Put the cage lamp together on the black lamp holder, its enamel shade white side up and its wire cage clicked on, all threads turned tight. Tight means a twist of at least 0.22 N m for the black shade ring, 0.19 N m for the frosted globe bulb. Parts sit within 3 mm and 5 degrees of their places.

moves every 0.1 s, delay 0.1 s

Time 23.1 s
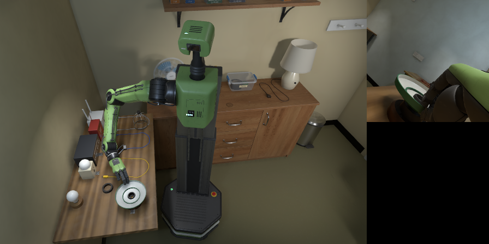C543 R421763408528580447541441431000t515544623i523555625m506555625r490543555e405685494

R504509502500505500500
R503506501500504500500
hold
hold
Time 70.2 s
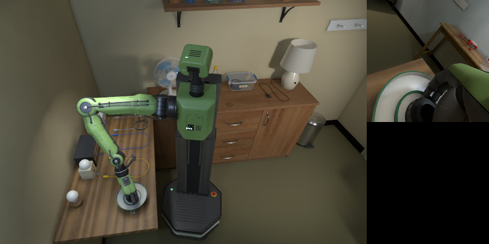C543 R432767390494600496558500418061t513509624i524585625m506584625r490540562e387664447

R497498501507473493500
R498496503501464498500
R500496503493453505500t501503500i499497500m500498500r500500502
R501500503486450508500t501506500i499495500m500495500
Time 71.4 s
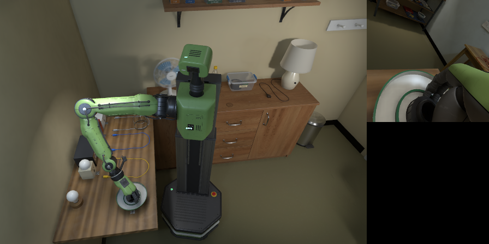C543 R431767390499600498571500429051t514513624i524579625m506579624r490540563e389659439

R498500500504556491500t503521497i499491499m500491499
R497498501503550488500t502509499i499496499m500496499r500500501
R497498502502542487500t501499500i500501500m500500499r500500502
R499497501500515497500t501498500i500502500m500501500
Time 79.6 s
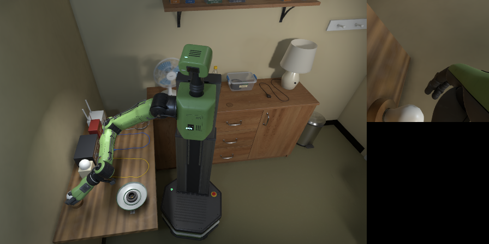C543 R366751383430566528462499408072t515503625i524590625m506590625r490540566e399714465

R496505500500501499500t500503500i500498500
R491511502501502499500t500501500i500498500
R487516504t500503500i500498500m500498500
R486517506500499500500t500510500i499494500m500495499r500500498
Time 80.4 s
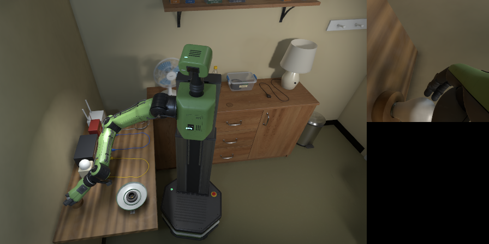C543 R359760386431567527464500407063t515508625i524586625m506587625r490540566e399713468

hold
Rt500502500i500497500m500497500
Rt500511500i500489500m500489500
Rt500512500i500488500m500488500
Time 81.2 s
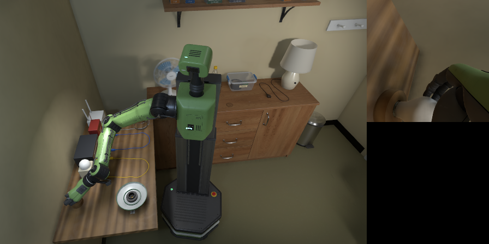C543 R358761386430567526465500406050t515514625i524580625m506579625r490540566e399713468

R500494500500504500500r500500497
R500487499500508500500t501517497i499488498m500491498r500500497
R500482498500511500500
R500482498500511500500r500500497
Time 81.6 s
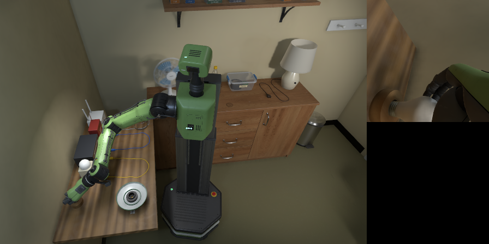C543 R358758386432567531458500409046t515516624i524578625m506576625r490540562e399714467

R500487499500507500500r500500497
R500494500500503500500
R500498501m500493499r500501497
hold
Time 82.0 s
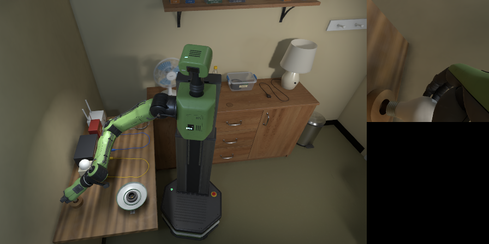C543 R358753386436567537450500413046t515516624i524578625m506576625r490540558e400716463

hold
R500496500r500501499e500496500
R500488500e500489500
R500480500e500480500
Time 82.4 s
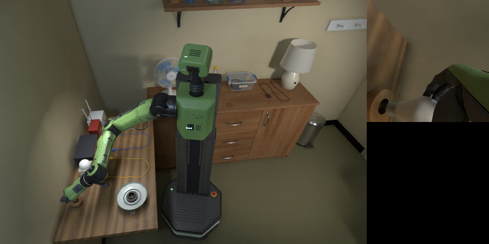C543 R358752386435567537450500413046t515516624i524578625m506576625r490542556e400715463

R501474501e499476500
R501472501e499474500
R500474500e499475500
R499480500e500478500
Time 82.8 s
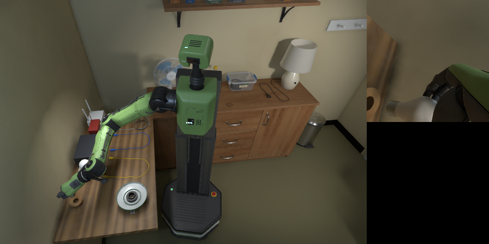C543 R358742386435567537450500413046t515516624i524578625m506576625r490542556e400706463

R500488500e501486501
hold
hold
hold
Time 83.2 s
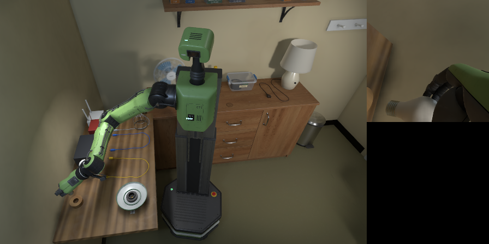C543 R358738386436567537450500413046t515516624i524578625m506576625r490542556e400700463

hold
R500499500
R503500499500497501500
R508503496501490501500
R517507492501481501500
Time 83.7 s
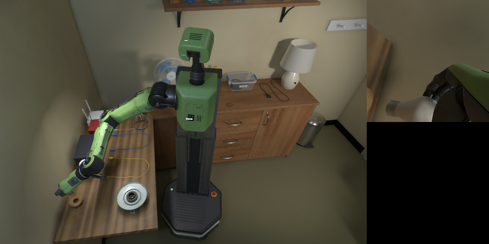C543 R358738385435567536452500413046t515516624i524578625m506576625r490542556e400700463

R525510489502472502500
R531511487502466502500
R535512486503463501500
R536512486503462500500
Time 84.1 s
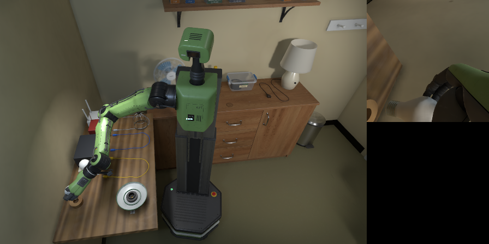C543 R366741381424564512485502401046t515516624i524578625m506576625r490542556e397693470

R536511487504462499500t502517497m499492498r500501500
R536509489504461499500
R535507491504462499500
R535504492504462499500
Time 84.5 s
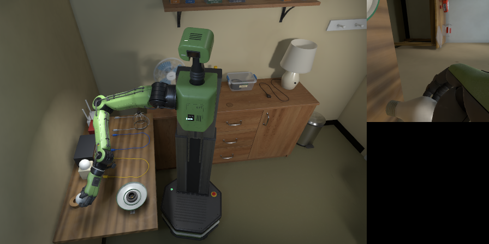C543 R381745374428564475538507408046t515516624i524578625m506576625r490543556e392681473

R534502494504461498500
R533500497504461498500
R532497500503462498500
R531494504502462497500
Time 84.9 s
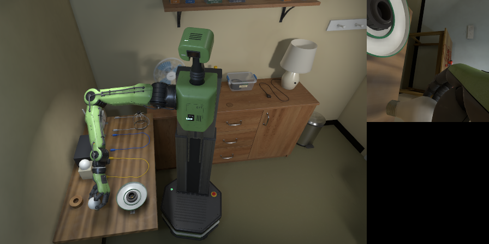C543 R397747371452568444581510442046t515516624i524578625m506576625r490543556e388666467

R530491508502461497500
R529489512501461497500
R530488516501462497500
R529488521500462496500
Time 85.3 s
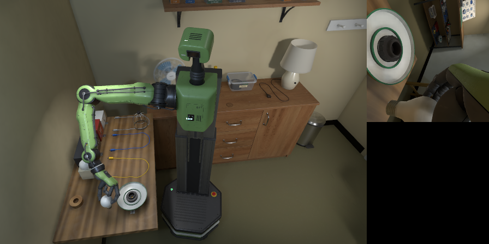C543 R412743374495570429600507500046t515516624i524578625m506576625r490543556e386652454

R529490526500462496500
R529495529499466495500
R530503532498474495500
R524509527498487496500
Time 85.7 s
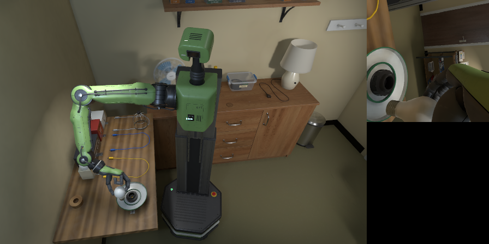C543 R424740384530569435590502544046t515516624i524578625m506576625r490543556e388646445

R513511515499501498500
R504509505500507500500
R501504501500505500500t500518497
R500501499
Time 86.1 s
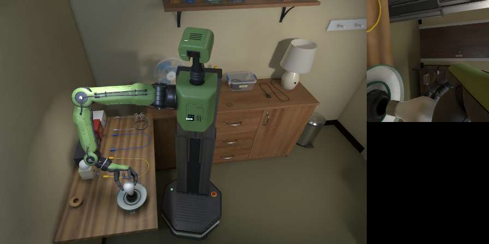C543 R431744391537567435587500549046t515516624i524578625m506576625r490543556e387649446

hold
hold
R499504500499505500500
R499507501499510500500
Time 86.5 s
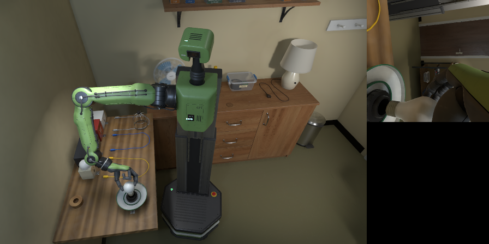C543 R431744391536567435588500548046t514516624i524578625m506576625r490543556e387649447

R500509502499512499500
R502509501500512500500
R503509500500512500500
R503508500500512500500
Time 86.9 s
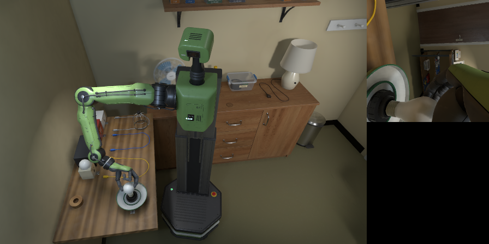C543 R430747391526566429594500534046t514516624i524578625m506576625r490543556e386655455

R501506500500508500500
hold
Rt504518497i500490499m501493498
R499502499
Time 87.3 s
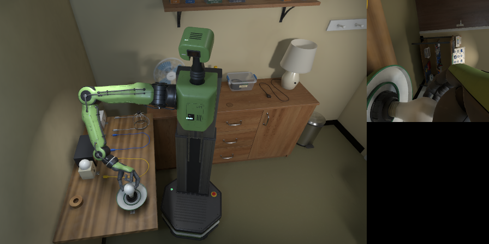C543 R431749392517566427597500523046t512516624i523577625m505575625r490543556e387658460

Rt503514499i499493500m501495499
Rt501505500i499498500m500498500
Rt500499500i499501500m499501500
Rt500498500i500502500m499502500
Rt501497500i500503500m500503500
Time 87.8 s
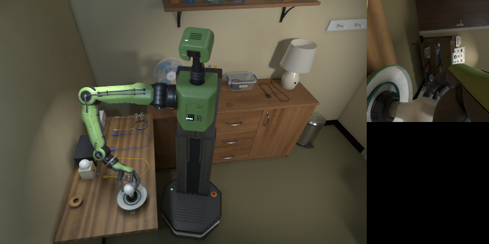C543 R431750391517566427597500523049t512514624i523579625m505577625r490543556e387658461

Rt501496500i500504500m500504500
Rt501494500i500507500m501508501r500498504
Rt502496500i500505500r500499505
Rr500499505
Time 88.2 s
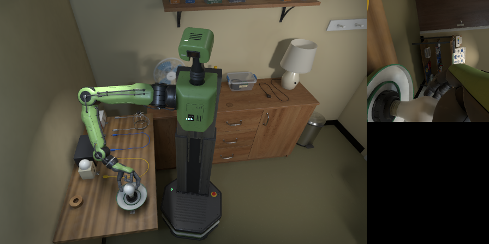C543 R431750391517566427597500523060t513509624i524585626m505583625r490542558e386658460

Rr500499506
R501500499501500500500
R501499499507499501500r500499504
R501499497515499502500
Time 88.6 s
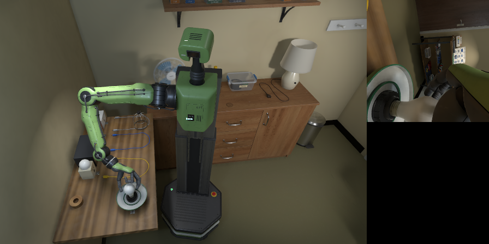C543 R431750391517567428597500523063t515508624i524586625m506586625r490541565e386658460

R501499495525499506500
R502500493532499509500t500504500i500496500m500496500
R504500493535501512500i500498500m500498500
R504500493533503512500t501511500i500495500m500495499r500500498
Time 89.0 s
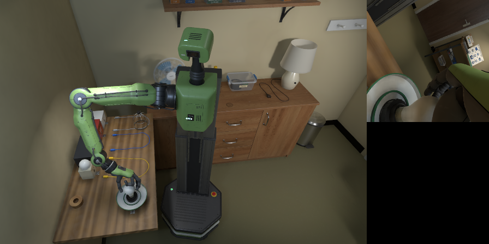C543 R431751391510590457597501525060t515509624i524584625m506584626r490540566e389645439

R503500495526504510500t500504500i500495500m500495500r500500501
R502501497518506508500t500499500r500500501
R502500499513520506500i500495500m501495500r500500501
R502499499510536505500t500503500i500499500m500499500
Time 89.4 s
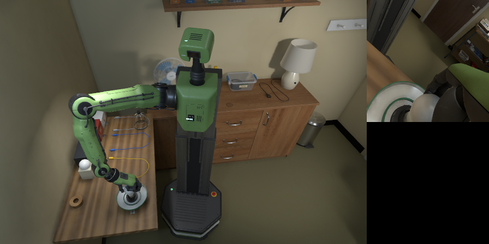C543 R431751390494599490598507518052t515512624i524579625m506579625r490540566e401635413

R501499499507549502500t501513499i500495499m500496499r500500498
R500501499504556500500t502522497i499491499m500492498r500500497
R500503499501560499500t502525495i499490498m500490497r500500497
R501502500499560499500t503525495i499488498m500489497r500500497
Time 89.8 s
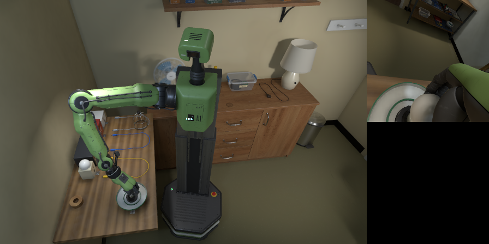C543 R431751390490599506586511450046t514515624i524576625m506576625r490540564e396636422

R501500500500560499500m500490498r500500497
R500498500502560498500t503518497i499492499m500492499r500500498
R499497500503555498500t502506500i499497500m500497500r500500501
R500497500502545499500t501499500i499500500m500500499r500500502
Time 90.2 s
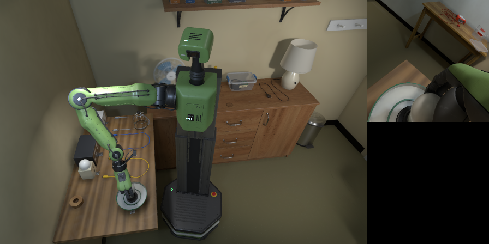C543 R431751390500599512520512403045t513516624i524576625m506577625r490540561e391641433

R501498500500513500500t500497500i500501500m500501499
R502499500498479500500t500497499i500502499m500502499
R502502501497455501500t500498500
R501504501497445502500
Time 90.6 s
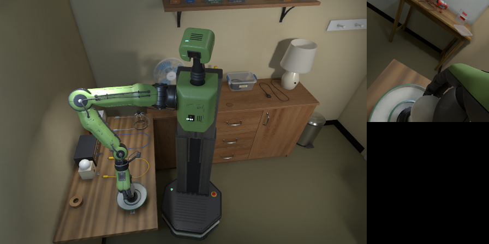C543 R432751390499599511525511404052t513512624i524579625m506579624r490540563e391641433

R501503499498441501500
R502500498499439500500t500501500
R502497500500440501500t501501500i500501500m500501500r500500501
R501497502499440501500t502504500i500498501m500499501r500500503
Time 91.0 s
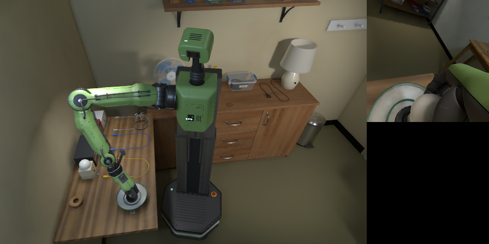C543 R431752389491599505584510446053t513511624i524579625m506580624r490540563e393638428

R500498503496445499500t502501500i500496501m500496501
R500500503493453497500
R500500502497483498500t500504500i500499500m500499500
R501499500504518502500t500514499i499496499m500498499r500500498
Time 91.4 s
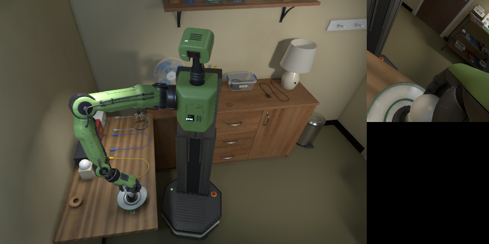C543 R432751390493599492599508514050t516512624i524577626m506577625r490540566e401635413

R500499499506544503500t501523497i499493499m500494498r500500497
R501500500504556501500t502524495i499490498m500491497
R501502499501560499500t503525495i499488498m500489497r500500497
R501502500500561499500i499487498r500500497
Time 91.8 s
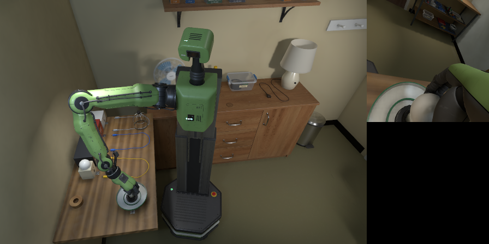C543 R431752390490599505588511454046t513516624i524576625m506577624r490540563e396636421

R501500500501561499500t504525495
R501498500502560498500t504521497i499490499m499492499r500500498
R500497500502556498500t502509499i499496499m500496499r500501500
R500497500502549499500t501500500i500501500m500500499r500500501
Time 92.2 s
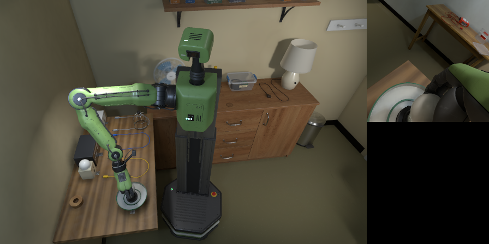C543 R431752390499599512524512404045t512515624i524576625m506576625r490540560e391641433

R501497500501521500500t501498500i500501500m500501500r500500502
R502499499499485500500t500496500i500502500m500502500
R502501501498459500500m500502500
R500503502497446502500
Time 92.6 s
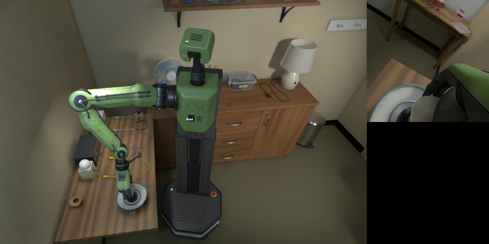C543 R432751390501599513512512402052t513512624i524578625m506579625r490541562e392640429

R501503500497441502500i500502500
R502500498499440500500
R502497499500440500500r500500501
R501497502499440501500t502502500i499499500m500500501r500500504
